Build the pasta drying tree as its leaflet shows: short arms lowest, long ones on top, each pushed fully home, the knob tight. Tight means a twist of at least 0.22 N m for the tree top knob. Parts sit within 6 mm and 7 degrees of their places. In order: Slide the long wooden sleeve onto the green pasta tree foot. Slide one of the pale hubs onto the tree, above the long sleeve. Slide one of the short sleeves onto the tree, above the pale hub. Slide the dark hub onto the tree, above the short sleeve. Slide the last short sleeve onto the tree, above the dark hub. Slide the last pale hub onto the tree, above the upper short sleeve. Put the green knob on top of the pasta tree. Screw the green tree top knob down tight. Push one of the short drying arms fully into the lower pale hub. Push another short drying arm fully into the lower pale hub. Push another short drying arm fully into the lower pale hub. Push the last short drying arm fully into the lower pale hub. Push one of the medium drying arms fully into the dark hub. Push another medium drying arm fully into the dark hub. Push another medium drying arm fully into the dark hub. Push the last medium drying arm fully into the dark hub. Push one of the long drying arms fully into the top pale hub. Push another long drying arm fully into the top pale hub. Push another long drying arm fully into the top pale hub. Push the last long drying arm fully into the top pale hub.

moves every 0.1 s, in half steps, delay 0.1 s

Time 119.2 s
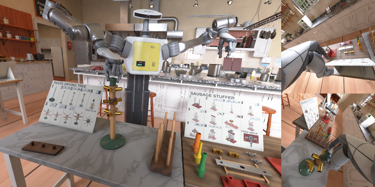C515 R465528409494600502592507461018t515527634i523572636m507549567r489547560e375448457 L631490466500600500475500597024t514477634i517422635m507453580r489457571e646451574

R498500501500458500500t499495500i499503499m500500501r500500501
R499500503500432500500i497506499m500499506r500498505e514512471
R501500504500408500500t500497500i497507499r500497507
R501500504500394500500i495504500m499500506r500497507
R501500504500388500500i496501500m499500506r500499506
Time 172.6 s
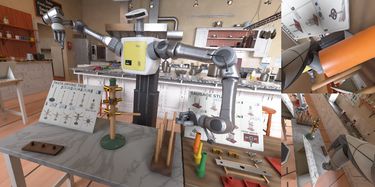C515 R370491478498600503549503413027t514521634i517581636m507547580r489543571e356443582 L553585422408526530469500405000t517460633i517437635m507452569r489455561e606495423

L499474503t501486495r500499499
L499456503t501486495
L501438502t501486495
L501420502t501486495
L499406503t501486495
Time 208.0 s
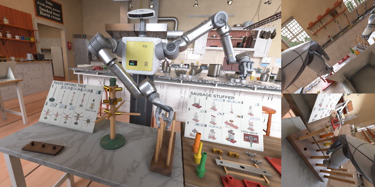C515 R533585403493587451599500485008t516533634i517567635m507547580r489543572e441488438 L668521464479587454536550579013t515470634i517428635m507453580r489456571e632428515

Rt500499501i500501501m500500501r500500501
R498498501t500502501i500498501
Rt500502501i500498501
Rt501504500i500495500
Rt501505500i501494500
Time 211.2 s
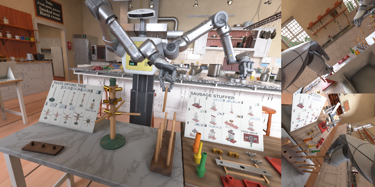C515 R529530401493588453598497480000t517539634i518561636m507548568r489546560e435435448 L668521464479587454535550579013t515470634i517428635m507453580r489456571e632428515

R405458460509532482500e417488517
R390470456511536481500
R384474453511538481500
R381476452511538481500
R382476454513538479500
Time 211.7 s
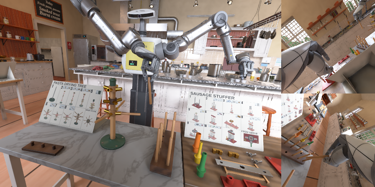C515 R503521390496593462586484452000t517539634i518561636m507548568r489546560e410435454 L668521464479587454536550579013t515470634i517428635m507453580r489456571e632428515

R383476456513538479500
R384478460513538477500
R385482469515538476500e433506536
R388488481516538474500e436506538
R393494495517538472500e433512540
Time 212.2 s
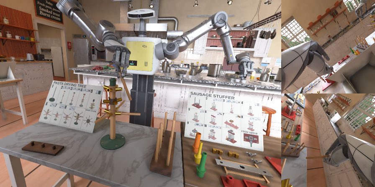C515 R474516380505597475561477424000t517539634i518561636m507548568r489546560e390437463 L668521464479587454536550579013t515470634i517428635m507453580r489456571e632428515

R395498506518538469500
R395502513519538468500
R397504516521538467500
R399506518521536467500
R400506519521536467500
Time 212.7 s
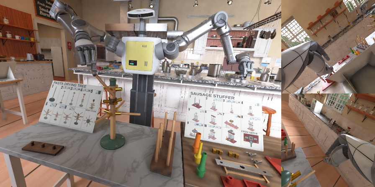C515 R448517382527595487524480405000t517539634i518561636m507548568r489546560e371443477 L668521464479587454536550579013t515470634i517428635m507453580r489456571e632428514

R404510522522536468500e460506551
R410516527522536468500e464504551
R423532535522534468500
R438548547525532469500t504518494
R455568559527528472500
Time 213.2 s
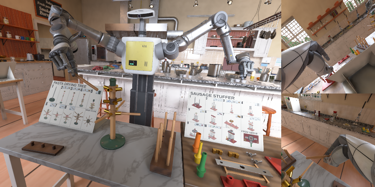C515 R428521388548587492493495400000t517539634i518561636m507548568r489546560e362446488 L668521464479587454536550579013t515470634i517428635m507453580r489456571e632428514

R469582569527526472500
R481594576527524472500
R484600581528524474500
R489602580528522474500
R489598577525522473500
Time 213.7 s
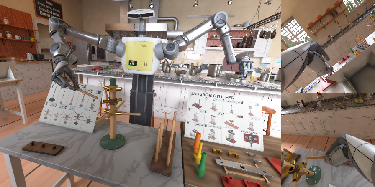C515 R421544407569572498470526408000t517539634i518561636m507548568r489546560e351465501 L668521464479587454536550579013t515470634i517428635m507453580r489456571e632428514

R497588567523520477500e482562527
R504574555519516482500
R511556538514510485500
R513538523509506489500t505517494i502482493
R512518511504504495500t505517494
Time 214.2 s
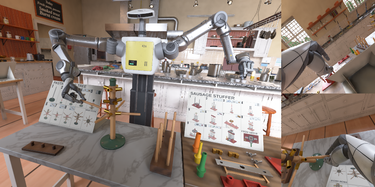C515 R422563421581559499464547420000t517539634i518561636m507548568r489546560e347478506 L668521464479587454536550579013t515470634i517428635m507453580r489456571e632428514

R509506503502502499500t505517494
R506500501t505517494
Rt505517494
Rt505517494
Rt505517494
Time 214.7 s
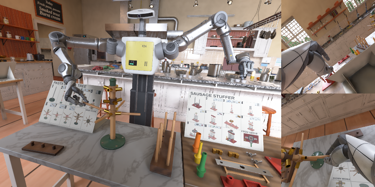C515 R424565422581558498464549421000t517539634i517562636m507548568r489546560e348480506 L668521464479587454536550579013t515470634i517428635m507453580r489456571e632428514

Rt505517494
Rt505517494
Rt505517494
Rt505517494
Rt505517494
R499500503
hold
R501500502
R504498499499498498500
R506498498
R506498498
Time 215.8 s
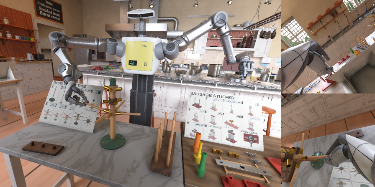C515 R425565421582558499464549420000t517539634i517562636m507548567r489546560e348480505 L668521464479587454536550579013t515470634i517428635m507453580r489456571e632428514

R507500500
R507500500500498500500
R506500501
R504500499
hold
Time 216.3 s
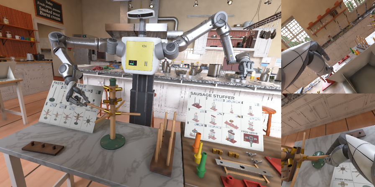C515 R427565421582558500465549420000t517539634i517562636m507548568r489546560e348481504 L668521464479587454536550579013t515470634i517428635m507453580r489456571e632428514

hold
hold
R502498503
R506500501
R513502498
R517502496
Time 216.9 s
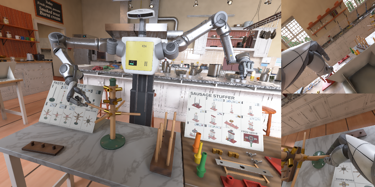C515 R428565420582558500465549420000t517539634i517562636m507548567r489546560e348482503 L668521464479587454536550579013t515470634i517428635m507453580r489456571e632428514

R519502497500502500500
R519502497
R516502499
R510500500
R506500501
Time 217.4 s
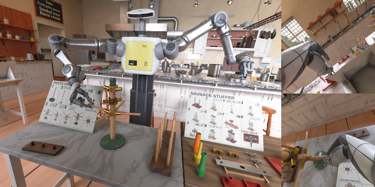C515 R432566419581558499464549420000t517539634i517562636m507548567r489546560e349485501 L668521464479587454536550579013t515470634i517428635m507453580r489456571e632428514

hold
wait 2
Rt503513496i502487496
R504500502t501504499i501495499
R504502502t500499500i500500499
R504504502i500500499
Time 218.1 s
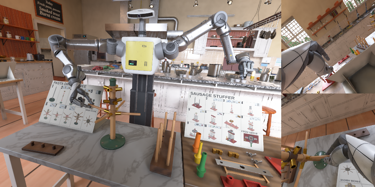C515 R432566419581558499464549420000t517539634i517562636m507548567r489546560e349486501 L668521464480587454536550579013t515470634i517428635m507453580r489456571e632428514

Rt500499500i500501500
R497500502i500501500
R492498503t500498500i500503500
R486494505t499493499i499507499m500499503r500499503
R476488507t499493500i499508500m500499505r500498506
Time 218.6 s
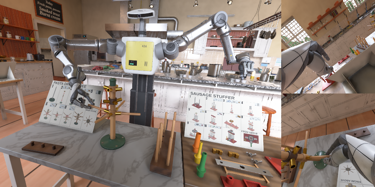C515 R432567419582558499464549420004t516536635i517565636m507548568r489546560e349486501 L668521464479587454535550579013t515470634i517428635m507453580r489456571e633428514

R466484506t499495500i499505500m500497506r500497507
R462478501498500501500m500499507r500498507
R469470490498500504500m500500505r500500505e502456499
R487464473497502509500m500501505e508462483
R509458453496502515500m499501504r500500502e514472464
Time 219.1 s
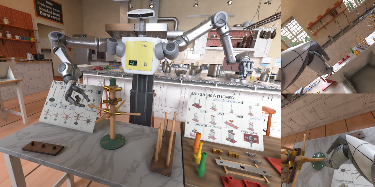C515 R425562418581559498464548420012t515530634i516572635m507546576r489543569e348479503 L668521464479587454536550579013t515470634i517428635m507453580r489456571e633428514

R536454432493504519500e525482440
R555448417491504523500e536486420
R567446409490504524500e548484407
R570444407488504525500e559478402
R573446408488504525500e570472400
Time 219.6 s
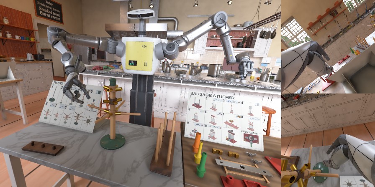C515 R434551400570571493455536419013t515530634i516572635m506547580r489543571e356473487 L668521464480587454536550579013t515470634i517428635m507453580r489456571e632428514

R575450411488504525500
R583458420490504524500
R591468431488502522500e591490410
R603476442486500519500e595498416
R611486454485500517500e602506422
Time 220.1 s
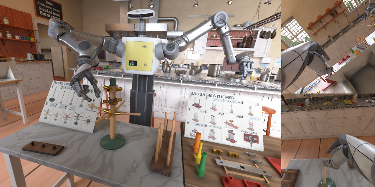C515 R456540376552584483447516417013t515530634i516572635m506547580r489543571e381467459 L668521464480587454536550579013t515470634i517428635m507453580r489456571e632428514

R620496463487498516500e608512427
R624498469487496516500e618510432
R625502478487494513500e618512442
R620506489488494511500e613518453
R614510508491492508500e593518466
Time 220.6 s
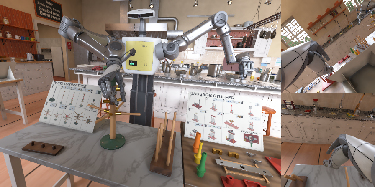C515 R484539367542588476448502415013t515530634i516572635m506547580r489543571e403468445 L668521464480587454536550579013t515470634i517428635m507453580r489456571e632428515

R607516529493488504500e580520475
R599520554497486499500
R591526571499484496500
R586530577501482494500e539530490
R579536577504482495500e538530491
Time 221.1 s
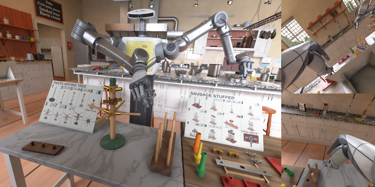C515 R511544375542588477457496410013t515530634i516572635m506547580r489543571e421473439 L668521464479587454536550579013t515470634i517428635m507453580r489456571e632428515

R565542565504484495500e533534492
R549548551502488496500
R530558533501492497500
R516562520501496497500
R504556509
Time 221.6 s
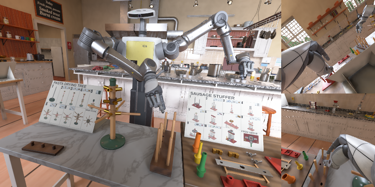C515 R527556390547587484469499405013t515530634i516572635m506547580r489543571e429483438 L668521464479587454535550579013t515470634i517428635m507453580r489456571e632428515

R499546506
R498532504e499546506
R499518503e501536504
R499508503e498522504
hold
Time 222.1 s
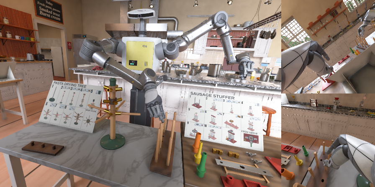C515 R528567391547587485469500405013t515530634i516572635m506547580r489543571e429495439 L668521464479587454536550579013t515470634i517428635m507453580r489456571e632428515

hold
Ri500499500
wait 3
R497502502
R496508501
R496520501
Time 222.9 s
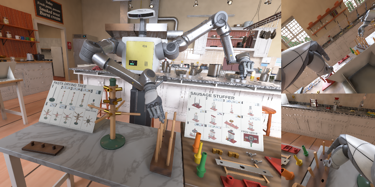C515 R528568391547587484469500405013t515530634i516571636m506547580r489543571e429496439 L668521464479587454536550579013t515470634i517428635m507453580r489456571e632428515

R496528501
R497532502
R498532501t500502500i500498500
R498524501t501504499i501497499e507516503
R498514504t502509498i502491498m500500498r500501498
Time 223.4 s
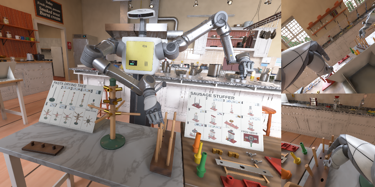C515 R528576390547587485469500405012t515531634i517571636m506547580r489543571e430502440 L668521464479587454536550579013t515470634i517428635m507453580r489456571e632428515

R498504504t500501500i500498500m500500501r500501500
Rt500505499i500494499m500500499r500500499
R498498501t501510497i501490497m500500497r500500497
Rt500497501i499503501m500500501r500500501
Rr500500502
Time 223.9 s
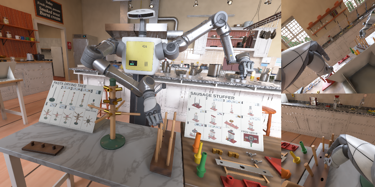C515 R528577390547587484469500405000t517538633i518563634m506547577r489544569e430504440 L668521464479587454536550579013t515470634i517428635m507453580r489456571e632428515

Rt499493502i498507502
Rt500499500i499500500
R499498503t501505500i501494500
Rt501507500
Ri501494500
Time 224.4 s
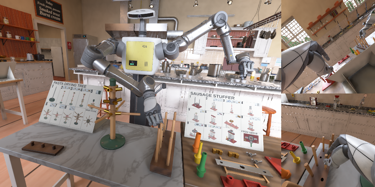C515 R528577390547587484469500405003t516537634i517564636m506547580r489544571e430504440 L668521464479587454536550579013t515470634i517428635m507453580r489456571e632428515

Rt501505500i501494500
Rt500503499i500495499
Rt501510497i501489496m500500497r500500497
Rt502516494i503484493
Rt502518493i503484493m500500496r500500497
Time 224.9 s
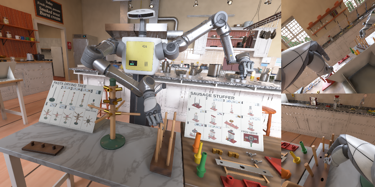C515 R528577390547587484469500405000t516538635i517561636m506547578r489544569e430504440 L668521464479587454536550579013t515470634i517428635m507453580r489456571e632428515

Rt502519493i503482493m500500497r500500497
Rt502518494m500500497r500500497
Rt502517494m500500497r500500497
Rt502518494m500500497r500501497
Rt502518494m500500497r500501497
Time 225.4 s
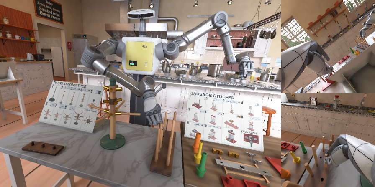C515 R528577390547587484469500405000t517539634i517561636m507547574r489544565e430504440 L668521464479587454536550579013t515470634i517428635m507453580r489456571e632428515

Rt502518494m500500497r500501497
Rt501515495i502486495
Rt501506498i501494498m500500501r500500501
Rt500499500i501500500
Ri500501500
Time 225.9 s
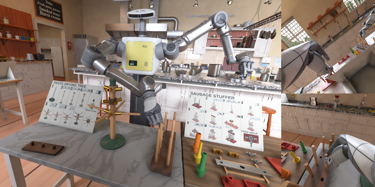C515 R528577390547587484469500405001t516538634i518562636m507547572r489545563e430504440 L668521464479587454536550579013t515470634i517428635m507453580r489456571e632428515

Rt500499500
Ri499501500
Rt500498500i500502500
Rt499494499i499507499m500500502r500499502
Rt499492499i499509499r500499505
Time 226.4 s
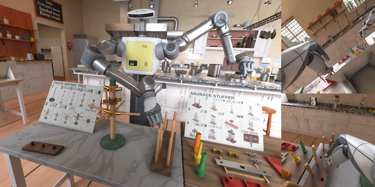C515 R528577390547587484469500405005t516535634i517565636m507547573r489545564e430504440 L668521464479587454536550579013t515470634i517428635m507453580r489456571e632428515

Rt499495500i499507500m500501504r500499506
Rm500500502
Rm500500502r500500503
Rt500501500i500499500m500500502
Rm500500502
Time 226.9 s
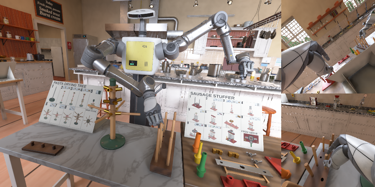C515 R528577390547587484469500405014t515529634i516572636m507547577r489544571e430504440 L668521464479587454536550579013t515470634i517428635m507453580r489456571e632428515

Rm500500502
Rm500500502
hold
Rt500501500i500498500
R499498503t500502499i500497499
R501498502500498500500t501507499i501492498m500500499r500500499
